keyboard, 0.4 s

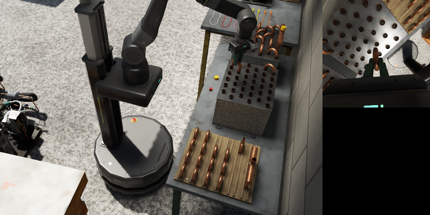R 369 935 1172, -1 100 0, -87 -1 -49, 14. Base. Camera 1254, 0 73 68, 100 0 0

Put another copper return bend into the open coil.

> d28 f20 w89 q10 x14
